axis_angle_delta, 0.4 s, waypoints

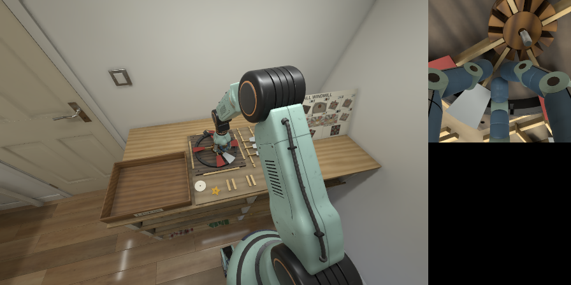R 526 46 901, 0 -5 -100, 51 -86 4, 8, tips 0 -16 146, 9 5 147, -9 5 146. Base. Head -12 50. Camera 45 194 1561, 63 -13 -77, -21 -98 0

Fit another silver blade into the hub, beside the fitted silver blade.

position: -0.3 -1.2 4.0; rotation: -0.11 0.99 0.04 0.1; gripper: 0.8; thumb: 0.0 0.0 0.0; index: 0.0 0.1 -0.1; middle: 0.0 0.0 0.0
base: 0.0 0.0 0.0
head: 0.2 -0.1
